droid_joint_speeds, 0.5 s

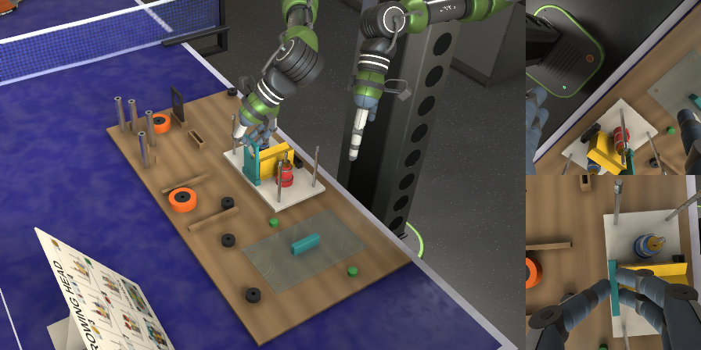R joints -54 16 73 -41 -80 -129, 426 103 135, -3 -32 -95, -100 -1 4, 2, tips 0 -9 145, 12 10 145, -12 10 145. L joints -8 -44 133 -32 -63 -125, 242 250 179, 1 0 -100, 78 63 0, 126, tips 0 75 146, 12 -74 146, -12 -74 147. Torso joints 759. Base. Camera 948 938 901, -42 -62 -66, -84 54 2

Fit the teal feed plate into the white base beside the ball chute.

[-0.03, 0.07, -0.11, -0.04, -0.03, 0.04, 1.00, 0.000, 0.000, 0.000, 0.000, 0.000, 0.000, 0.000, 0.000, 0.000, 0.00, 0.00, 0.00, 0.00, 0.00, 0.00, 0.00, 0.000, 0.000, 0.000, 0.000, 0.000, 0.000, 0.000, 0.000, 0.000, 0.000, 0.000, 0.000, 0.000]
